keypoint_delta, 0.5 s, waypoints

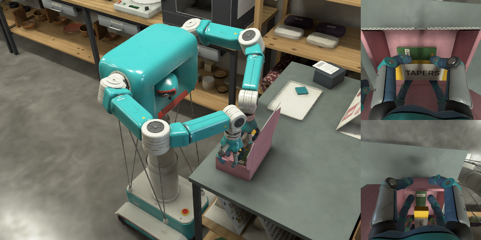R 134 1089 1034, -2 100 -1, -24 0 97, 44, tips 0 -29 123, 29 0 123, 0 29 123, -29 0 123. L 206 1102 1153, 0 100 1, -22 0 98, 53, tips 0 33 122, 33 0 122, 0 -34 123, -34 0 122. Base. Camera 1206, -4 65 76, 100 6 0

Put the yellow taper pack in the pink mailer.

R500500500501500496499500505t500500500i500500500m500500500r499500500 L500558501503499485497499514t500482493i475500490m500527489r526500490 B500500500
